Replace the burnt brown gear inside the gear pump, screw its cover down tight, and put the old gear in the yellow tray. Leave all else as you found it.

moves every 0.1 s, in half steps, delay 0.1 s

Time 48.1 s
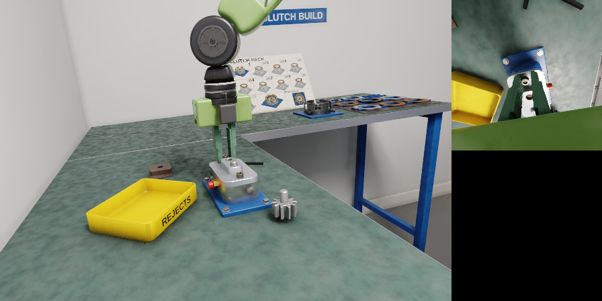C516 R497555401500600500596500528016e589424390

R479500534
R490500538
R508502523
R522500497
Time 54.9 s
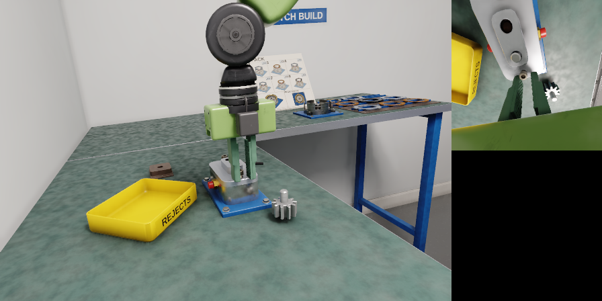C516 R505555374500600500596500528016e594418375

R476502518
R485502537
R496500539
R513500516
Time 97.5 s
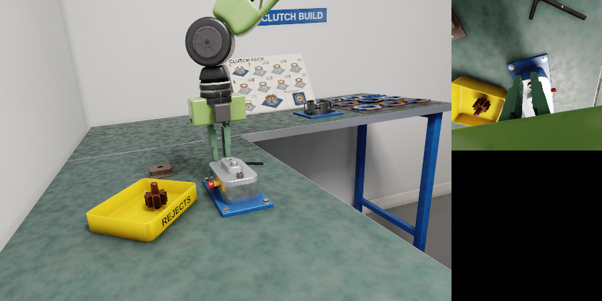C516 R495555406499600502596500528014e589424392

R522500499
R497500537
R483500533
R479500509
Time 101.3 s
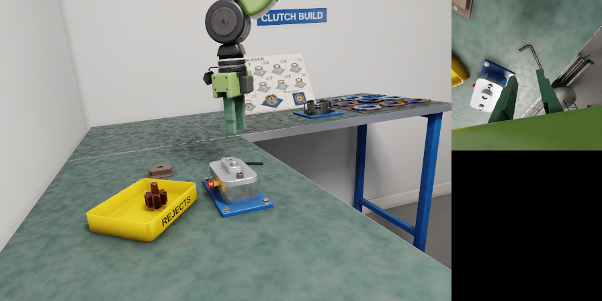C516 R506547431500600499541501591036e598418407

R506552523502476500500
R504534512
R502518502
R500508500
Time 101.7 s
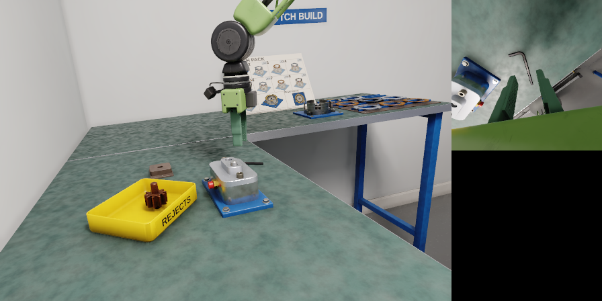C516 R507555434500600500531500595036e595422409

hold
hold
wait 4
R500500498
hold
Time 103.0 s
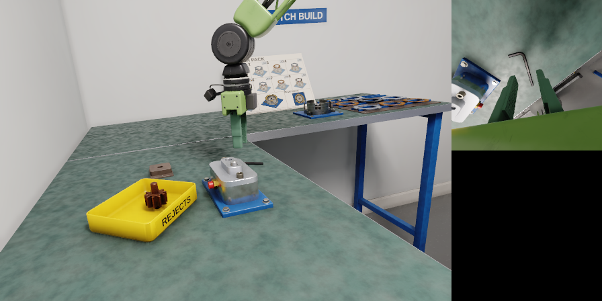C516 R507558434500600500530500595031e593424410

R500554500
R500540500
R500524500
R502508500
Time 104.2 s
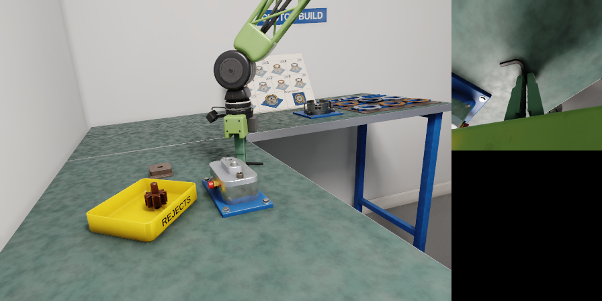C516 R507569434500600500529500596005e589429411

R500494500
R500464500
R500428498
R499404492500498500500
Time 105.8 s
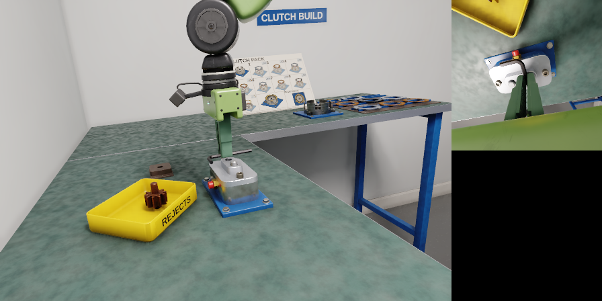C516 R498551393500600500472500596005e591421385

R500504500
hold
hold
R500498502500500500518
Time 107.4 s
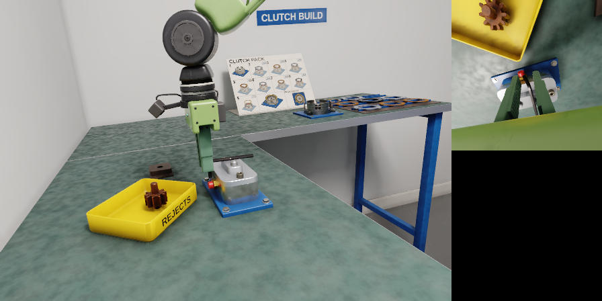C516 R488555390500600500477500597024e585429384

hold
hold
hold
hold
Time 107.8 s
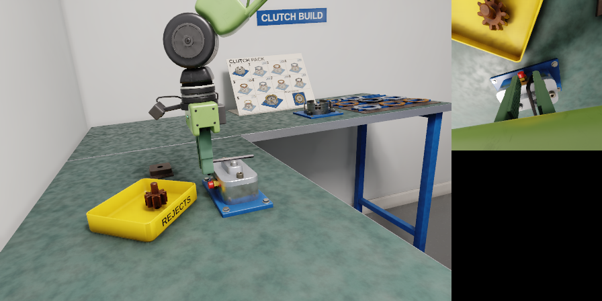C516 R488555390500600500477500597024e584429384

hold
R500500500500500500476
hold
hold
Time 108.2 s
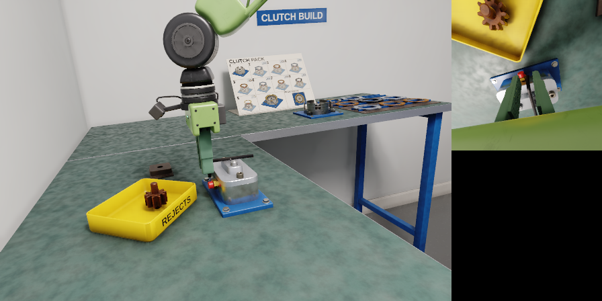C516 R488555390500600500477500597013e584429384

hold
hold
hold
R500498500
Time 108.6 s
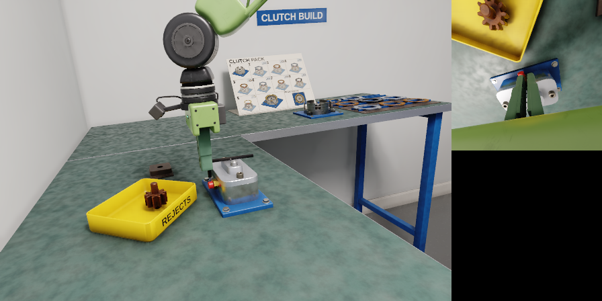C516 R488555390500600500477500597005e584429384

R500482500
R502462500
R505458503500494500500
R505470509500484500500
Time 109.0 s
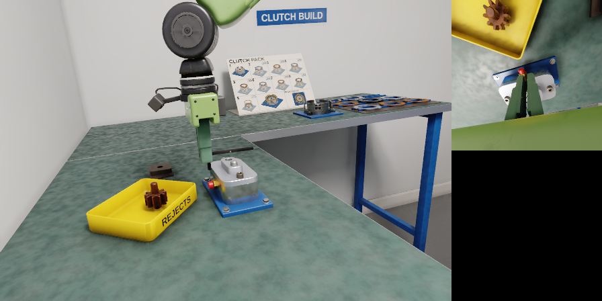C516 R488549390500600500475500597005e587426384

R511486523500460500500
R519494536500438500500
R522498539500432500500
R519500534500440498500
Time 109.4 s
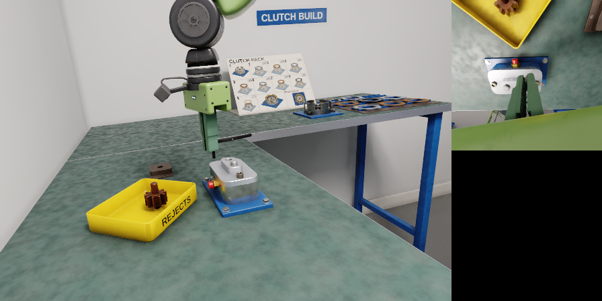C516 R492547397500600500440500580005e590423387

R513500522500458498500
R508500515502476500500
R503500508502488500500
R500500502500496500500
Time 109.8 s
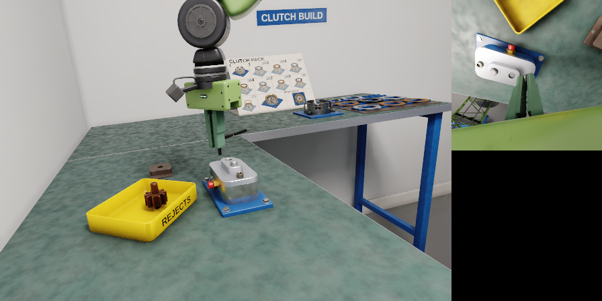C516 R494547400501600501424500565005e591422389

hold
hold
hold
hold
R506502501493482509500
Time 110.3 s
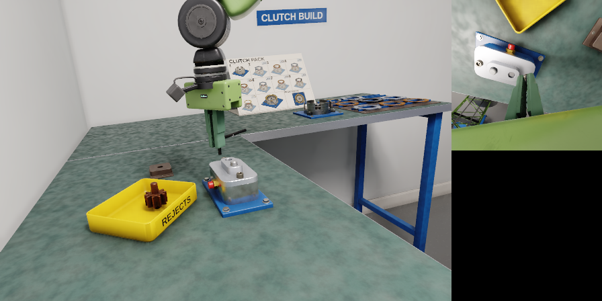C516 R494547400501600500424500565005e591422389

R511506504486466516500
R513504506485460518500
R509508503487464518500
R506506501492478511500
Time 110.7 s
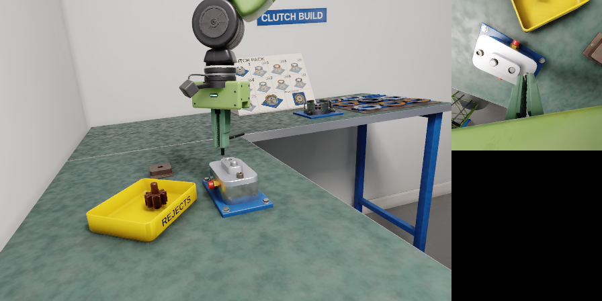C516 R496549401491599491411496545005e595418394

R502504500
R498508498
R500504500
R502504502503504495500
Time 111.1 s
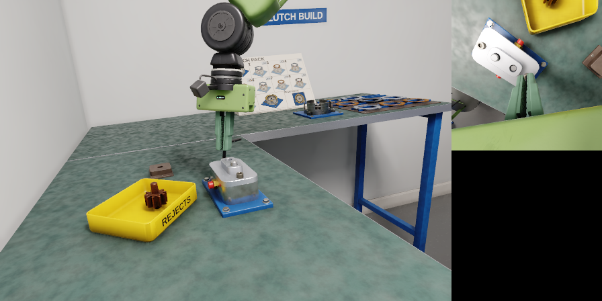C516 R496549401488598487408494540005e595418395

R502504502509510491500
R500506502518518485500
R500506500522524483500
R498506500514530488500
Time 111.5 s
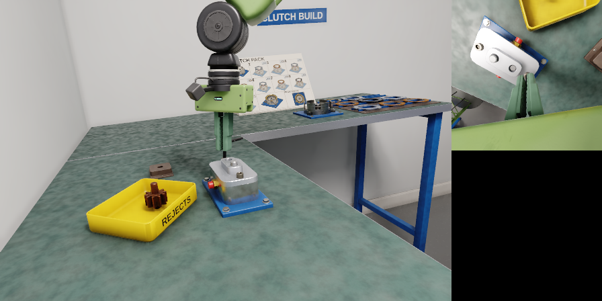C516 R496550401495600497412497548005e593420390

R498506500503536495500
R498506500500538498500
R498508500500538500500
R498504500500536500500
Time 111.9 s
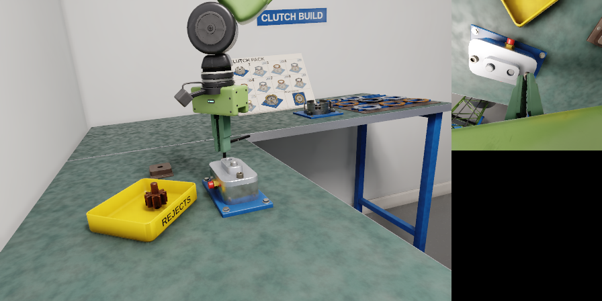C516 R496550402500600502427499569005e591422390

R498504500500530500500
R498504500500508500500
R500504500500486502500
R500504500498484502500
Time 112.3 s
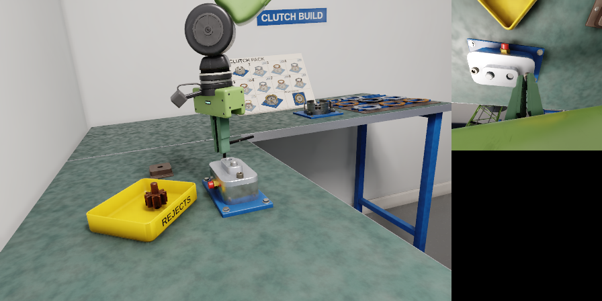C516 R496550402500600502436499577005e591422390

hold
hold
hold
R500502500500500500510
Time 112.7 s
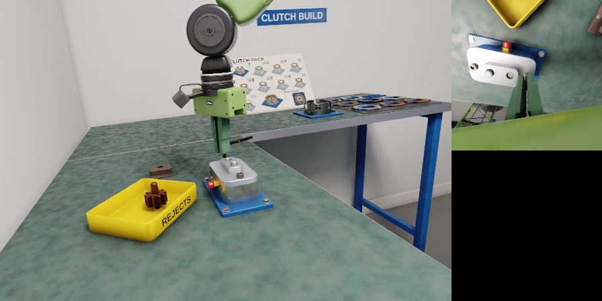C516 R496551402499600501432499573005e591422390

R500502500500500500508
hold
hold
R511496508500506500500
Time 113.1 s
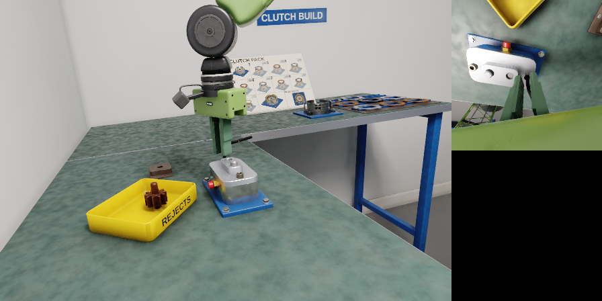C516 R496551402499600501432499573014e591422390

R530492524498514498500
R545490528498532498500
R547496515498558498500
R542498498500574498500
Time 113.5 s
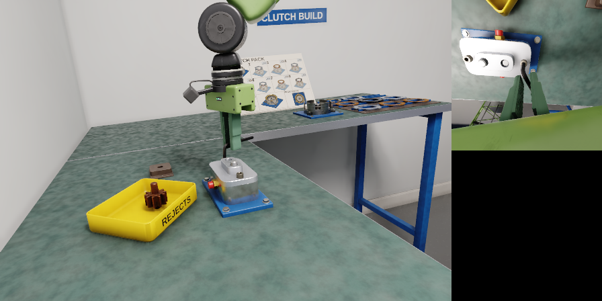C516 R503550406500600500452500588015e596417393

R532498483500580500500
R522502470500580498500
R513502464500580498500
R502502461500580498500
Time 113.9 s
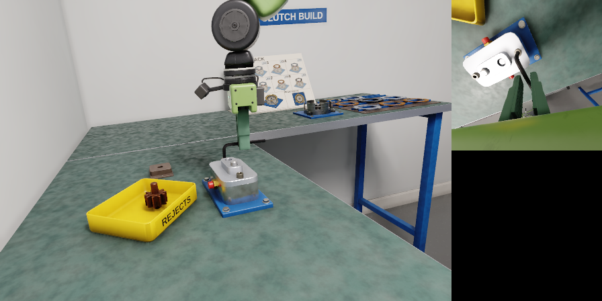C516 R508549403500600501509499600016e598415391

R496500460498576500500
R492502463498570500500
R489502467498560500500
R488502472498548500500
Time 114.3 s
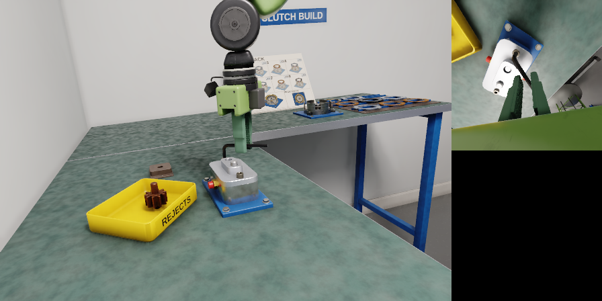C516 R507549398500600501556499583017e597415388

R490502475498530500500
R493502479498514500507
hold
hold
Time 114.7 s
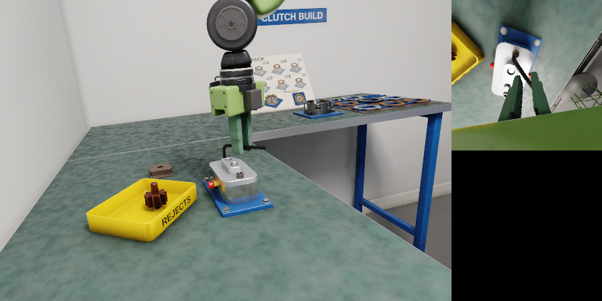C516 R506549397501600501566498575017e597415387

hold
hold
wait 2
R493504497496470501500
R491504509496438501500
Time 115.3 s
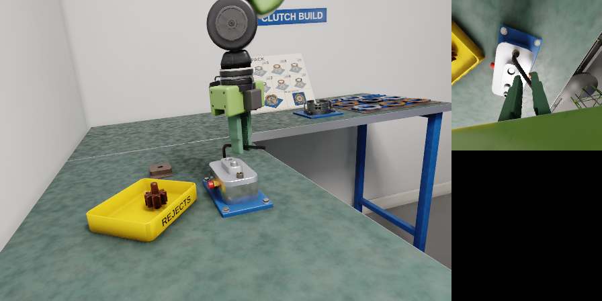C516 R506549397501600501564499577016e597416387

R477504520499446504500
R459504524501472506500
R455506521503490508500
R460508516503498508500
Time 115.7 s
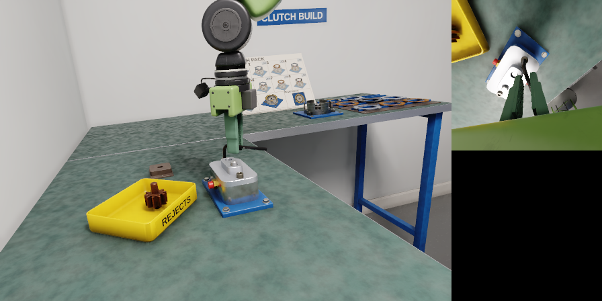C516 R500550401498600501537500593014e594419390

R475502508503500506500
hold
R498500500
hold
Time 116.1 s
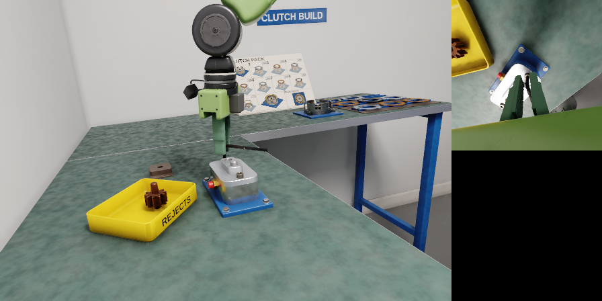C516 R496551403495600502537500593014e593420390

hold
hold
R500500500500500500486
hold
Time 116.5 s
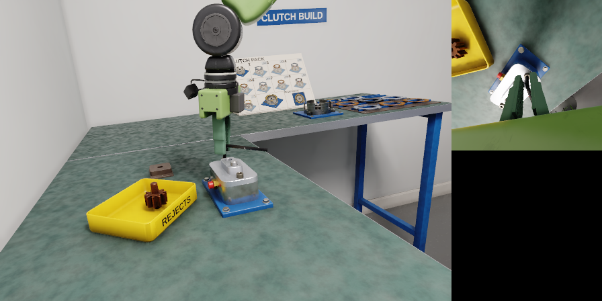C516 R496551403494600502537500593014e593420390

hold
hold
hold
R502486498500498500500
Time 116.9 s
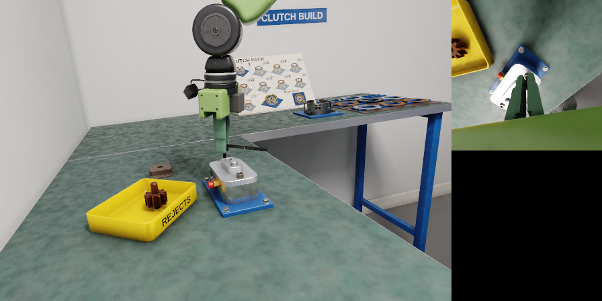C516 R496551403495600502537500593005e593420390

R501466496
R505460481500488498500
R508476460499474494500
R511492438501458492500
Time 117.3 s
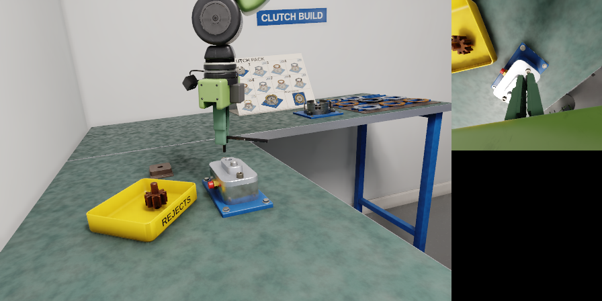C516 R496545400495600502530500595005e595417388

R516498419500444490500
R517502414499444490500
R515508427499452490500
R509512452497468494500
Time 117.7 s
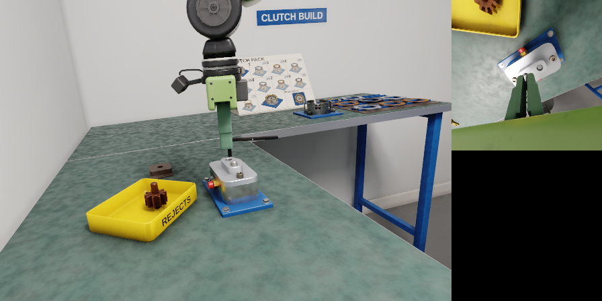C516 R499544385501600501497499600005e595417380

R503516477497484496500
R501512496
hold
hold
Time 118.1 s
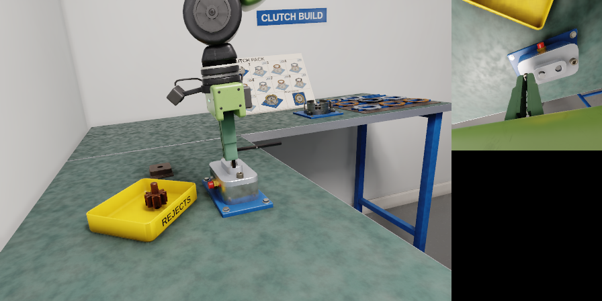C516 R500547379504600500481500598005e593419377

hold
R500500500
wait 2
R504502497500484512500
R510506497499470522500
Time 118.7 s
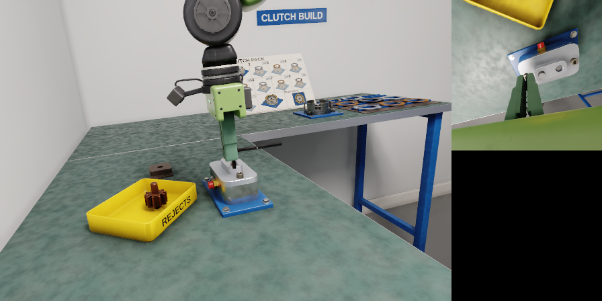C516 R500547379503600500480500598005e594417377

R514504496498468525500
R510508497499470522500
R506506499500482514500
R502506500
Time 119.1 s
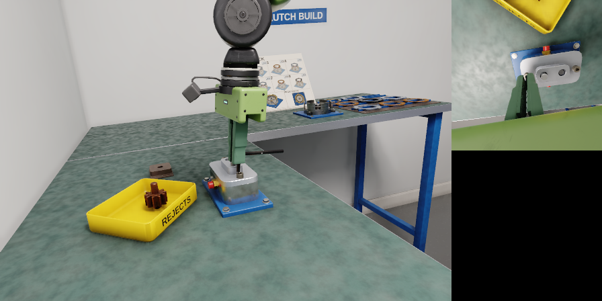C516 R503549378486599499459495591005e600412377

R498508500
R500504500
R502504500501504494500
R502504500502508488500
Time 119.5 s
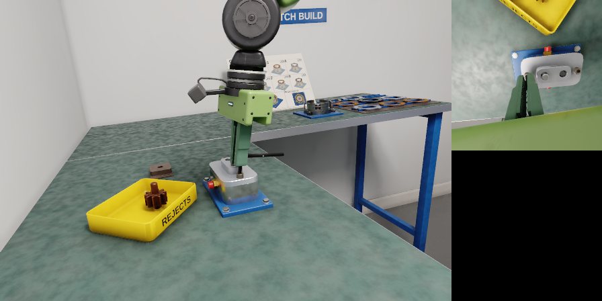C516 R503550378485599498458495591005e599412377

R502506502503516477500
R500506502502524473500
R498506500501532482500
R498506500501536494500
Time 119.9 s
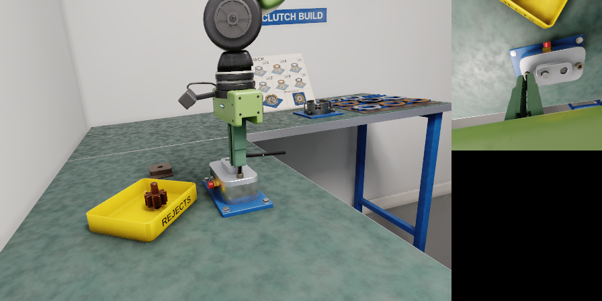C516 R503550378501600501471500596005e594418377

R498506502502538500500
R498506502500536500500
R498504500500536502500
R498504500500530502500
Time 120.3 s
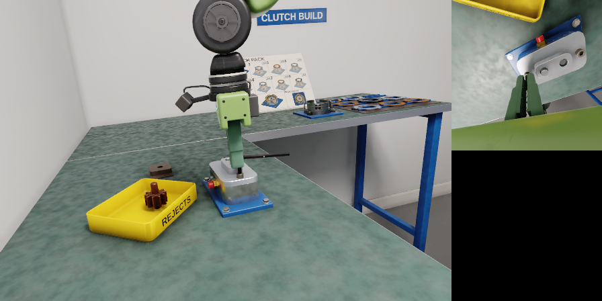C516 R503550378503600500498500600005e594418377

R498504500500506500500
R500504500500486500500
R500504500500486502500
hold
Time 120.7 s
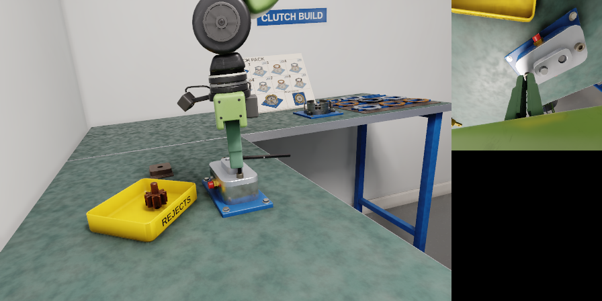C516 R503551378503600500499500600005e594418377

R500502500500498500500
hold
R500502500500500500510
R500502500500500500508
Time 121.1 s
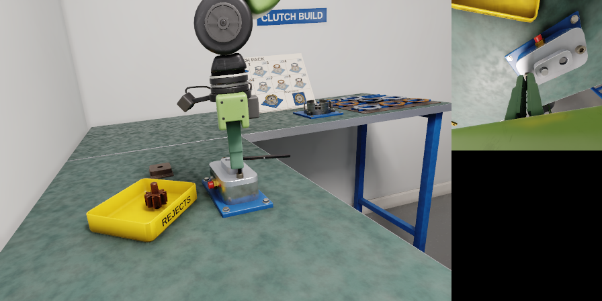C516 R503551378502600500498500600005e594418377

hold
hold
R504498499
R524494498500510502500
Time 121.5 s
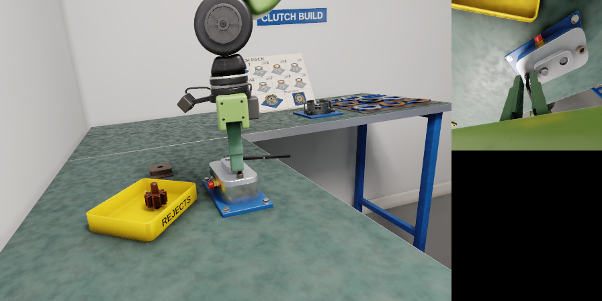C516 R503551378502600500498500600014e594418377

R546490495499522504500
R551490486499546504500
R539496476500568502500
R521500466500578500500
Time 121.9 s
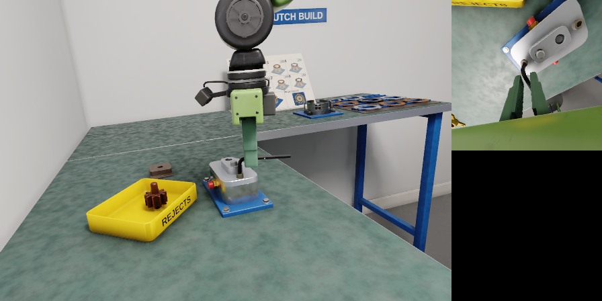C516 R511550377500600500523500597015e600411376

R505500463500580498500
R491502465500580498500
R481502468498580500500
R473500472498580500500
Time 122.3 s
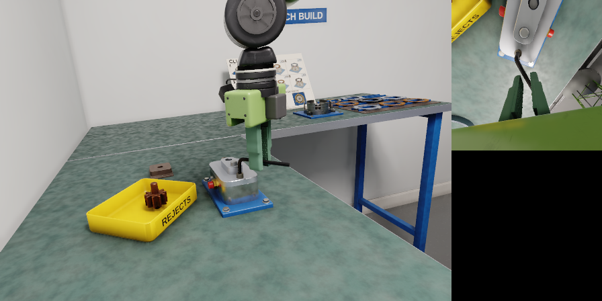C516 R512549371500600501573499568016e600412372

R470502476498574500500
R468502478498564502500
R471502482498552502500
R474502486500540502500
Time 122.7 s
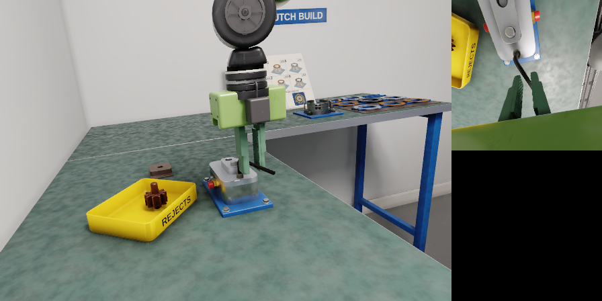C516 R508549369501600500597499525017e597415371

R480502487500522502500
R484502488499508504507
hold
hold
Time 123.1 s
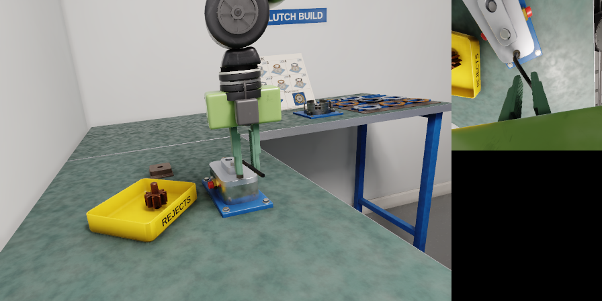C516 R507549368501600501599499512017e597415371

hold
hold
R496504501498470502500
R502504514496440503500
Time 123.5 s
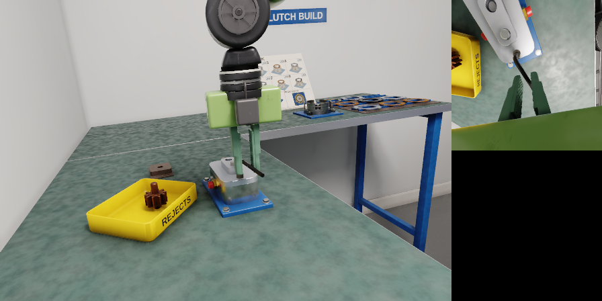C516 R507549368501600500598499521014e597415371

R502502524488450498500
R496496527476476489500
R493496519469494484500
R495496509470500486500
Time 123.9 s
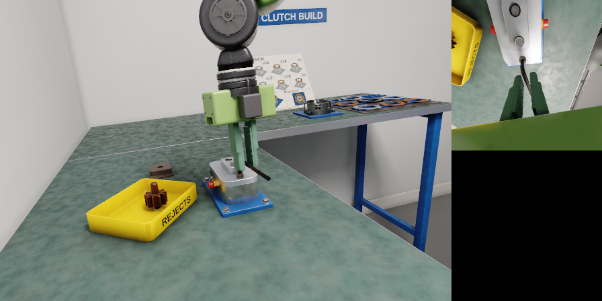C516 R506549373507599486590500543014e594417379

R498496502478500491500
hold
R500500500
hold
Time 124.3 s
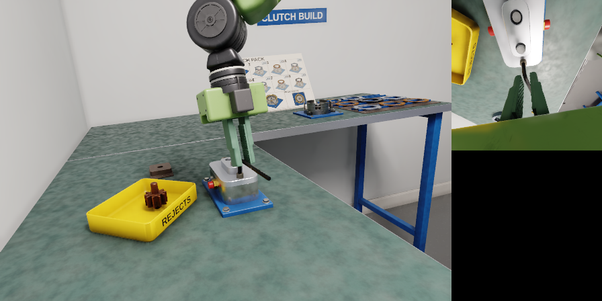C516 R506548373511597477590500543014e593419383

hold
hold
R500500500500500500486
hold
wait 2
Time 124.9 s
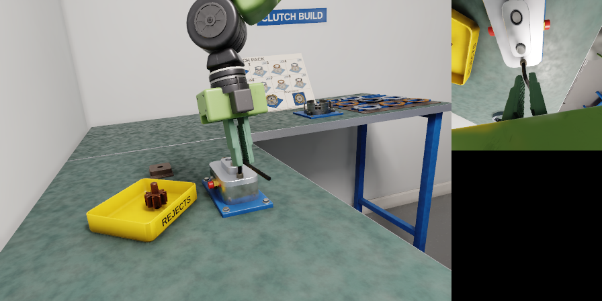C516 R506548374511597477590500543006e593420383

hold
hold
R500492500
R500474502500498500500
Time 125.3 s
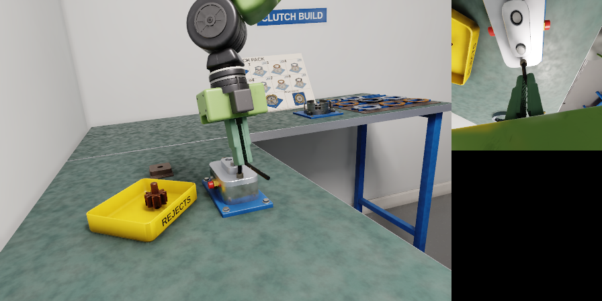C516 R506549374511597477590500543005e593420383

R499460520501490504500
R496462553500476510500
R492480582498462512500
R493490602498454516500
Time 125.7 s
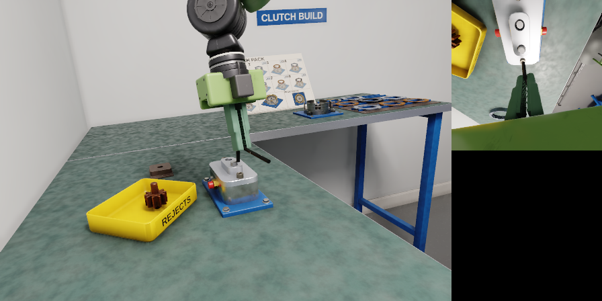C516 R505542381509597478584504554005e596417388

R493494612499448518500
R492500619499446518500
R490504621499444518500
R492502621501444520500
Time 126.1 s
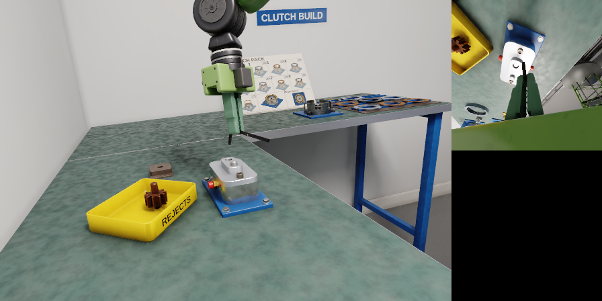C516 R504541406505598479556515582005e597418402

R491506617503446518500
R492518606502450516500
R492528584502460514500
R497534547501476508500
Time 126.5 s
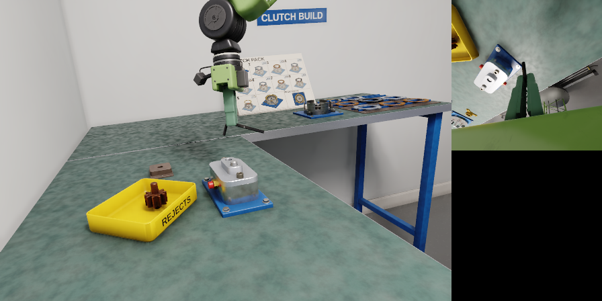C516 R502544430500598480518519596005e596422414

R498540516499490504500
R498554500492498501500
R501562496484500500500
R499562492474500502500
